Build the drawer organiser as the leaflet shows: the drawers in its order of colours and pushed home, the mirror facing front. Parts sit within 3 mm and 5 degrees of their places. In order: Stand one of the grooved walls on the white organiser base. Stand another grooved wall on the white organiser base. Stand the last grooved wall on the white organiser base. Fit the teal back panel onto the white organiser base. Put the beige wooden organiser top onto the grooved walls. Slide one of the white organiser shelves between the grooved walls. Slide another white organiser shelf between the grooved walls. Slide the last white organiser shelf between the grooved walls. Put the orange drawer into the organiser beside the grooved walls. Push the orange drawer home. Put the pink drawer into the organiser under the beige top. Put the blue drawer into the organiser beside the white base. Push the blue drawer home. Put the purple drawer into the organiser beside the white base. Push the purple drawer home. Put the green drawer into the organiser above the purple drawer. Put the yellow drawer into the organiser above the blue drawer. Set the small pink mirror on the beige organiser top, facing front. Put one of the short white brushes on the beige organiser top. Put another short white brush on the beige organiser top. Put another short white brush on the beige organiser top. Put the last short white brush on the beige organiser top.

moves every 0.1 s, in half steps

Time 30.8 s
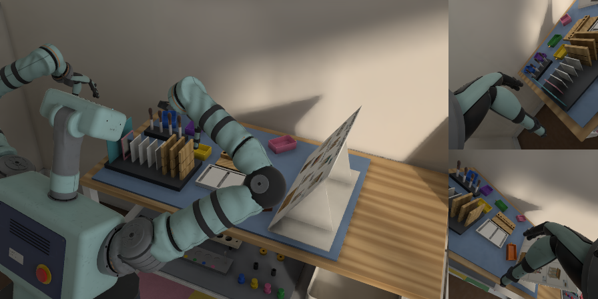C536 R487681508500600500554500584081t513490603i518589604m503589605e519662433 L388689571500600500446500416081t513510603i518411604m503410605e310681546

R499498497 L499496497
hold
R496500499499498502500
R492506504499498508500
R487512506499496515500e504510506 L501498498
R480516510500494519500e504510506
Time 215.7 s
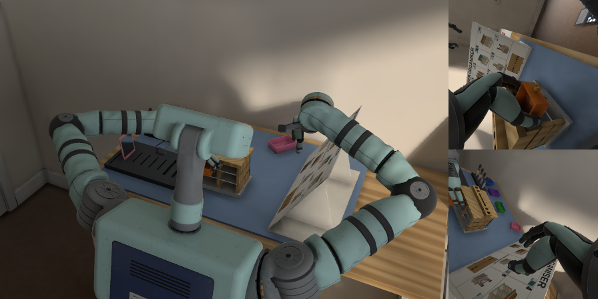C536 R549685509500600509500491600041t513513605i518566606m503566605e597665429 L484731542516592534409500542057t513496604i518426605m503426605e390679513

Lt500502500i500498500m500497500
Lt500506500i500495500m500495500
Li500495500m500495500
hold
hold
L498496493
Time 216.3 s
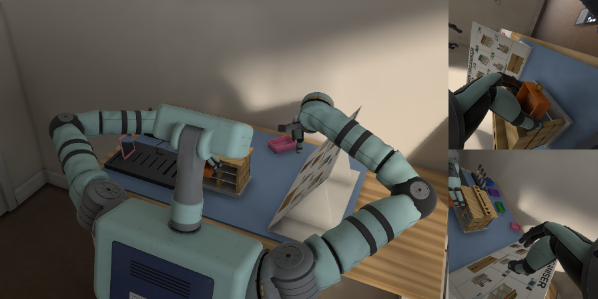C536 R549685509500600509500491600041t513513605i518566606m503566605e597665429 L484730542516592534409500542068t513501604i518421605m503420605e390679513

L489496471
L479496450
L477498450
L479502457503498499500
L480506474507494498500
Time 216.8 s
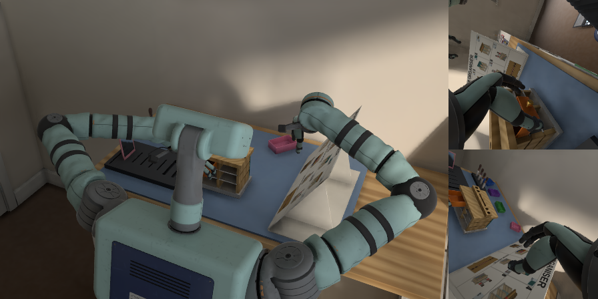C536 R549685509500600509500491600041t513513605i518566606m503566605e597665429 L480731532516592536409500542068t513501604i518421605m503420605e383677508

L479510488510492497500
L477514500513492494500
L479514512515492495500
L499508527517490495500
L519502543517488493500
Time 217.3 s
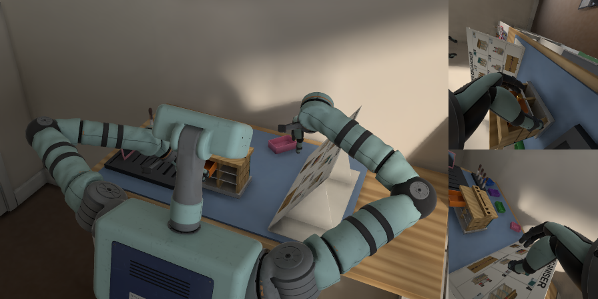C536 R549685509500600509500491600041t513513605i518566606m503566605e597665429 L475734535517586549406500534068t513501604i518421605m503420605e379677504

L523500544515490495500e522508522
L519498536514492496500
L514496526510494497500
L509494518
L504496508
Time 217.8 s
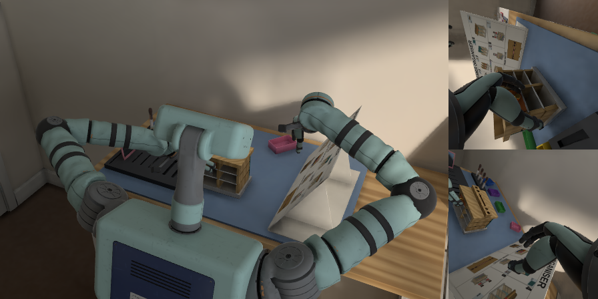C536 R549685509500600509500491600041t513513605i518566606m503566605e597665429 L480735545517580557404500527068t513501604i518421605m504421605e383679508

L501498498
L495498483
L486494468
L482474460
L485456463
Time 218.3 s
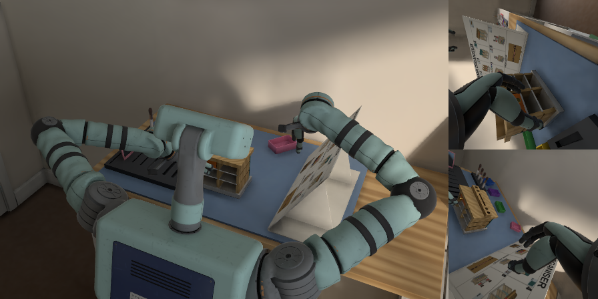C536 R549685509500600509500491600041t513513605i518566606m503566605e597665429 L477732540517580558404500527068t513501604i518421605m503420605e380677505

L493468478
L498488493
hold
hold
R499480496 L498488495498492499500t499502500i500498500m500498500
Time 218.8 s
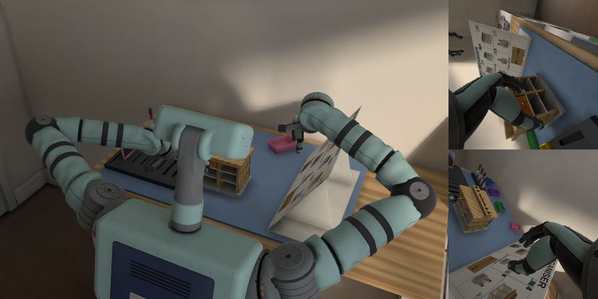C536 R549685509500600509500491600041t513513605i518566606m503566605e597665429 L477729537517580558404500527068t513501604i518421605m503420605e378675503

R499460496 L492476493496480499500t499503500i500497500m500497500
R499440496 L482464498492464499500
R499426496 L475454506488452498500t500501500
R499436497498502499500 L470456519487446495500
R499456497 L466462530487442493500
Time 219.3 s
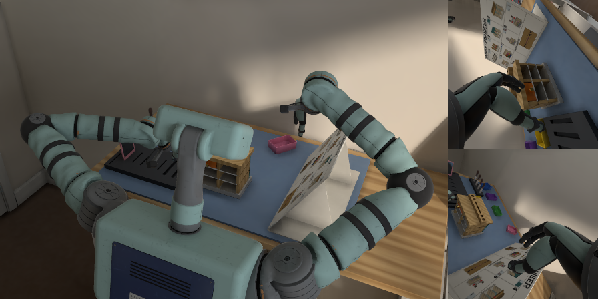C536 R549670509500600508501492600041t513513605i518566606m503566605e594658430 L470720539498585553400503491074t512504604i518418605m503418605e377672501

R501476498500500500500 L464470542487440493500
L464476547488442492500
L466480549488442492500
L464484553490442492500
L464488553491442490500e519498517
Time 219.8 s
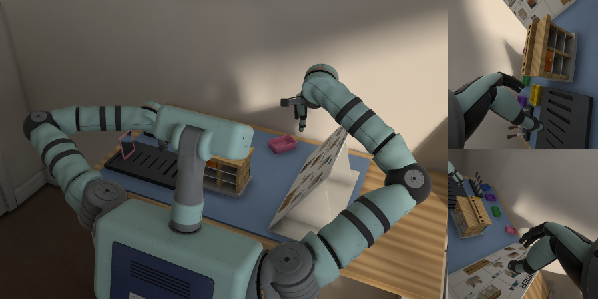C536 R549668509500600508501492600041t513513605i518566606m503566605e593657430 L460714552480592535421506438074t513504604i518418605m503418605e379671502

L464492553493442489500e523498519
L466494554493442489500e525496519
L466498556493440489500e528500523
L467500558494440487500e531506526
L466502556496442486500
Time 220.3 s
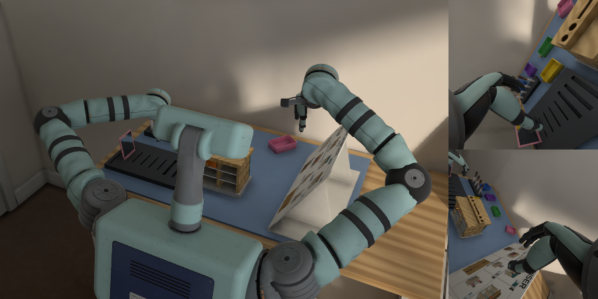C536 R549668509500600508501492600041t513513605i518566606m503566605e593656430 L450714568477596514468506405074t513504604i518418605m503418605e385670507

L464506553498442487500
L466508554498442487500
L468514555498442487500
L469518553500442487500
L469522551502442488500
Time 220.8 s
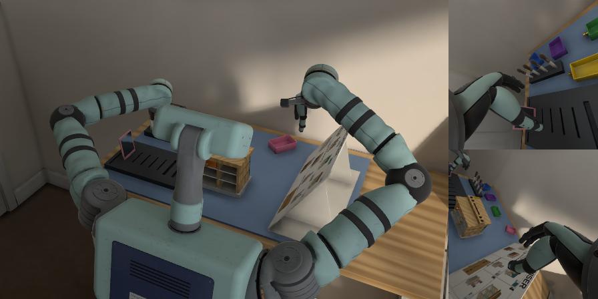C536 R549668509500600508501492600041t513513605i518566606m503566605e593656430 L441718583487599500525504403074t513504604i518418605m503418605e393673513

L471528547503444486500
L474536538505444487500
L479540529506448489500
L487534519505460491500
L495524509504474495500
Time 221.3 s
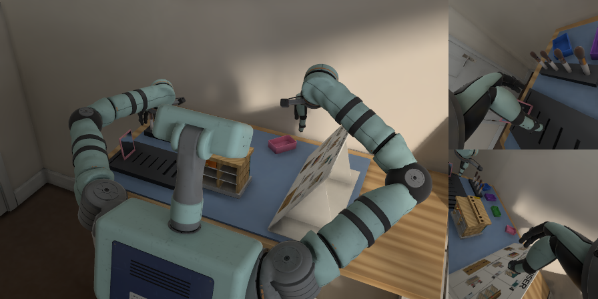C536 R549668509500600508501492600041t513513605i518566606m503566605e593656430 L435727593499600499568500427074t513504604i518418605m503418605e403678518

L498510499501488496500
L499500497
L501498498502500501500
L501496496
hold
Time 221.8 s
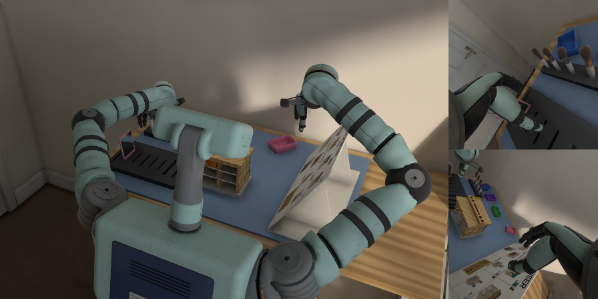C536 R549668509500600508501492600041t513513605i518566606m503566605e593656430 L435729594500600500572500431074t513504604i518418605m503418605e404679519

B500499499
B505494491
B514483476
B523472459
B529464447
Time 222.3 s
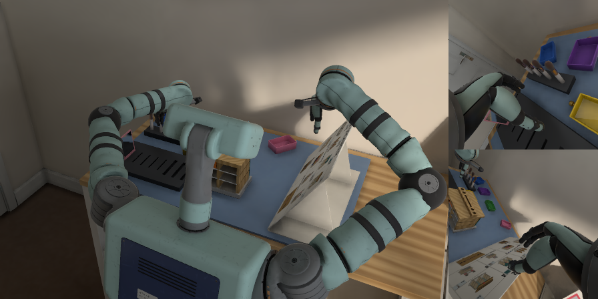C536 R564667505502600508508492599041t513513605i518566606m503566605e604657423 L457729598501600500567499426074t513504604i518418605m503418605e422679525

L513496498 B533458439
B536455439
B535456442
B529462447
B521472458
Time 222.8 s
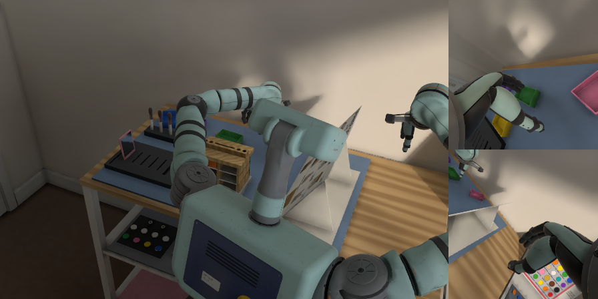C536 R613668488502600507528492596041t513513605i518566606m503566605e635656393 L527730601500600500550500414074t513504604i518418605m503418605e478677537

B512484474
hold
hold
hold
hold
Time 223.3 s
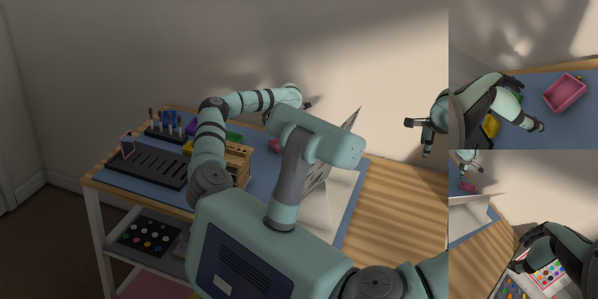C536 R623668481503600507534492594041t513513605i518566606m503566605e639656391 L545730599501600500545499411074t513504604i518418605m503418605e491678538

hold
hold
hold
hold
hold
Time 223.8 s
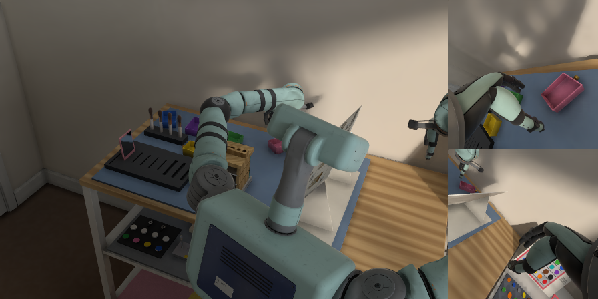C536 R625668480503600507534492594041t513513605i518566606m503566605e639656390 L546729598500600500545500411074t513504604i518418605m503418605e491679538

hold
L512506508
L526522524
L538542537
L545558546
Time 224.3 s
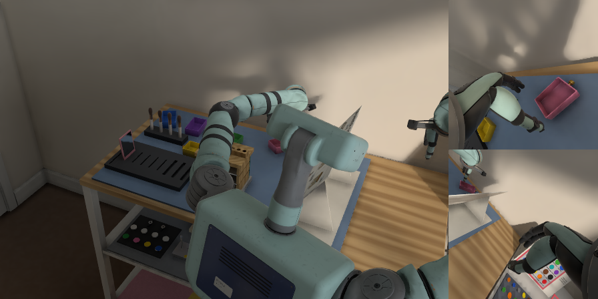C536 R625668479503600507534492594041t513513605i518566606m503566605e639656391 L551735603500600499545499411074t513504604i518418605m503418605e501683537

L536554536
L521538520
L508516507
hold
L498498495
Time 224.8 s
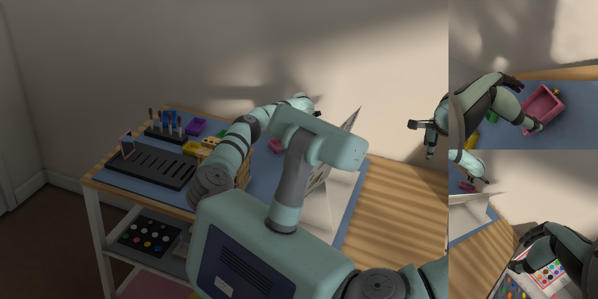C536 R625668479503600507534492594041t513513605i518566606m503566605e639656390 L557744610500600500545500411074t513504604i518418605m503418605e514691534

hold
hold
hold
L496496494
L494494492
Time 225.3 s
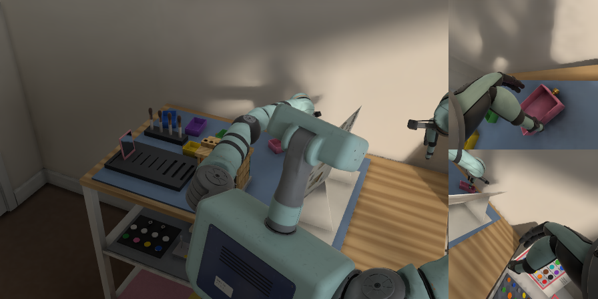C536 R625668479503600507534492594041t513513605i518566606m503566605e639656390 L557744609500600500545500411074t513504604i518418605m503418605e514691534

hold
hold
hold
L498504495
L496512494
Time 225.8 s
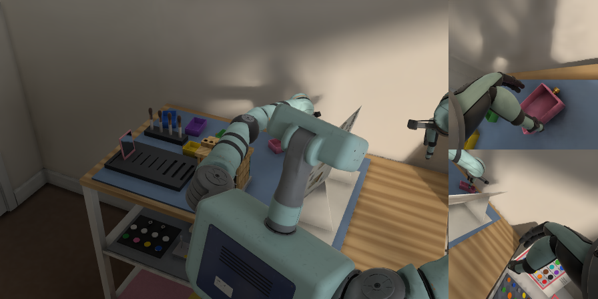C536 R625668479503600507534492594041t513513605i518566606m503566605e639656390 L557745609500600500545500411074t513504604i518418605m503418605e513692535

L496526494498500499500
L498534495
L497528497
L498518495
L498506495
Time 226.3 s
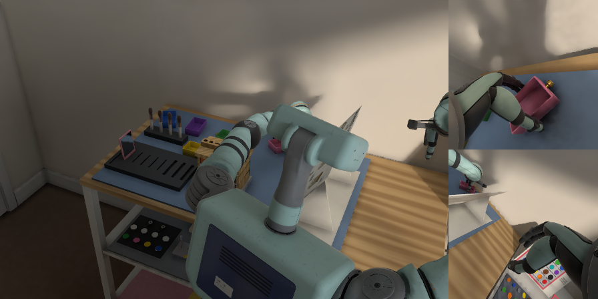C536 R625668480503600507534492594041t513513605i518566606m503566605e639656390 L556753609500600499545499411074t513504604i518418605m503418605e515696534

hold
hold
Lt500497500i500504500m500503500
Lt500494500i500506500m500505500
Li500506500
Lt500495500i500506500m500505500
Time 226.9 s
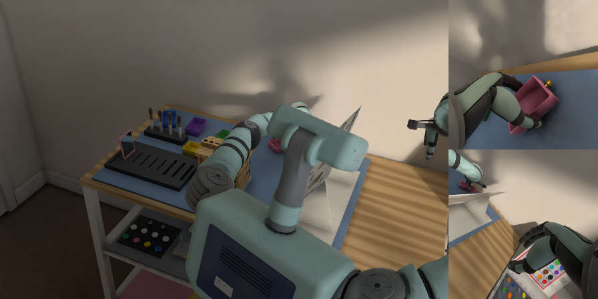C536 R625668479503600507534492594041t513513605i518566606m503566605e639656390 L556753609500600499545499411063t513499604i518424605m503422605e515696534

Lt500495500i500506500m500505500
L498496495t500495500i500506500m500505500
Lt500495500i500506500m500505500
Lt500500501i500501500m500505500
Lt500501500m500505500
Lt500494500i500503500m500501500
Lt501486499i499507500m500501499
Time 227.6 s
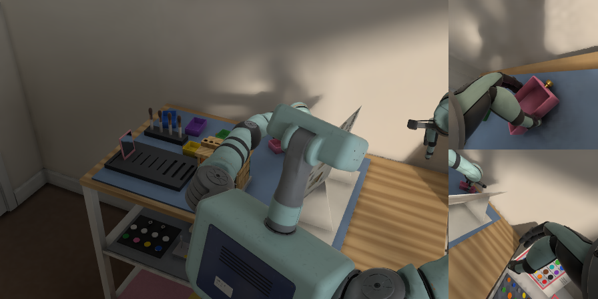C536 R625668479503600507534492594041t513513605i518566606m503566605e639656390 L556753609500600499545499411055t513496605i518429605m503429606e515696534

Lt501480498i499511499m500503499
Li499512499m500505499
Li500513499m500507499
L498494495
L498490495
L498484495
L498478495
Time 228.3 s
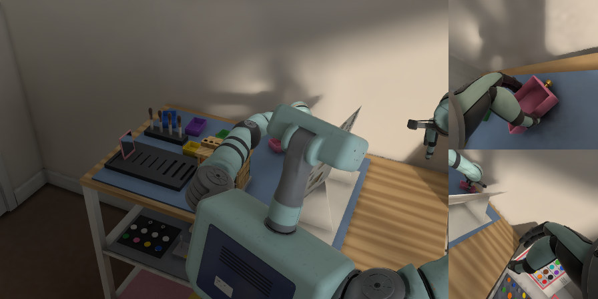C536 R625668479503600507534492594041t513513605i518566606m503566605e639656390 L556752609500600499545499411053t513494604i518429605m503428605e515696534

L498474495
L496470494
L498464495
L498448495
L497434497
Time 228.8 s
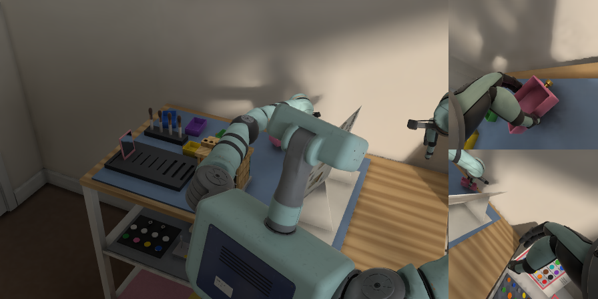C536 R625668480503600507534492594041t513513605i518566606m503566605e639656390 L556743609500600499545499411053t513494604i518429605m503428605e513691535

L498442495
L498460495
L498478495
hold
hold
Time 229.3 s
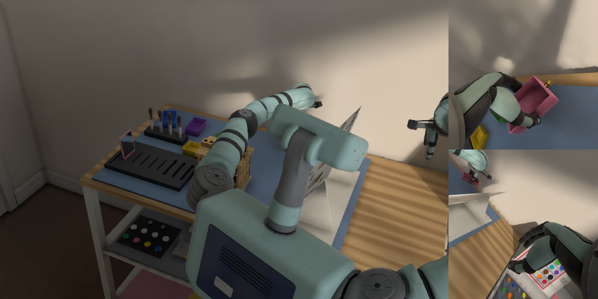C536 R625668479503600507534492594041t513513605i518566606m503566605e639656390 L556735609500600499545499411053t513494604i518429605m503428605e512687535

hold
hold
B499504500
B496511500
B493518500
B490525499
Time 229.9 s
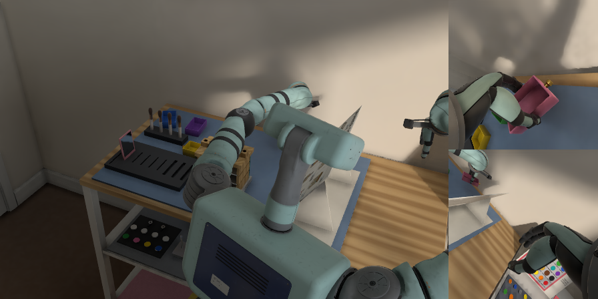C536 R621668482502600507534492594041t513513605i518566606m503566605e635656393 L553735611500600499545499411053t513494604i518429605m503428605e507687537

L491496495 B487533498
B484541497
L491480471 B482546499
L491482471 B481549500
L496504492 B480553500
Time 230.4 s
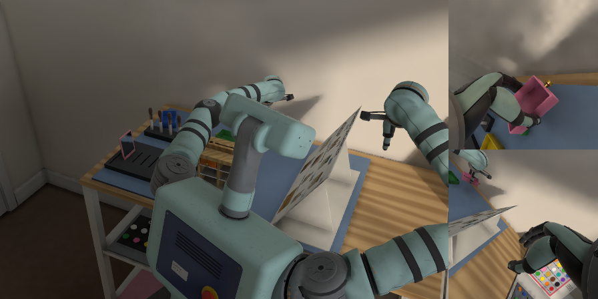C536 R601667487503600508535491593041t513513605i518566606m503566605e612656400 L533732618500600501544500410053t513494604i518429605m503428605e483686548

B480557500
L501516515t500482499 B479561500
L498498506 B478564500
L496486494 B477564499
B476564499
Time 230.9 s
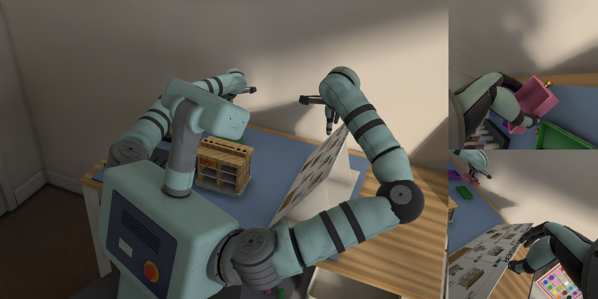C536 R566668507503600507535492593041t513513605i518566606m503566605e580656417 L498735637500600499544499410053t512494604i518429605m503428605e453687563

L501494492502500501500 B476564500
L499500497 B477562499
B478560499
B479557499
B480552499
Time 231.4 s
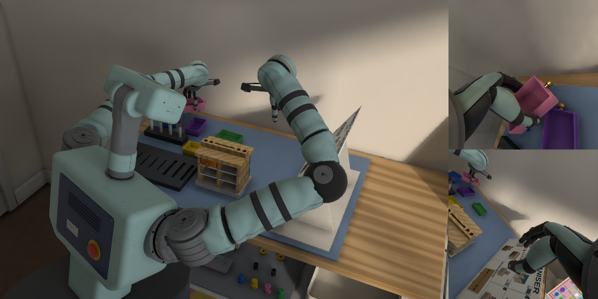C536 R533668522503600507535492593041t513513605i518566606m503566605e546656432 L465735652500600500544499410053t512494604i518429605m503428605e421687578

B482547500
B484542500
B487536499
B489529499
B492522500
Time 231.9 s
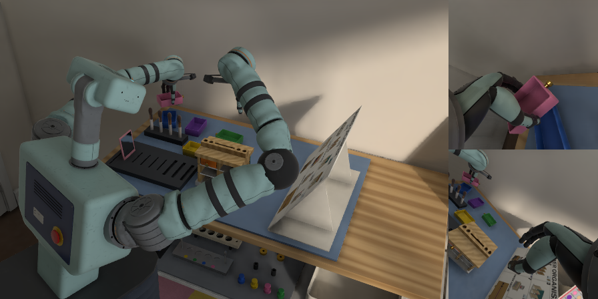C536 R511668531503600507535492593041t513513605i518566606m503566605e525657442 L444735662500600500544499410053t512494604i518429605m503428605e400687588

B495515500
B497508500
hold
hold
hold
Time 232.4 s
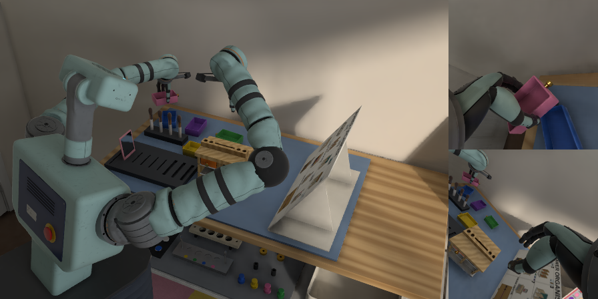C536 R508668533503600507535492593041t513513605i518566606m503566605e521657444 L441735663500600500544500410053t512494604i518429605m503428605e395687590

hold
hold
hold
hold
Lt502482498m500506500
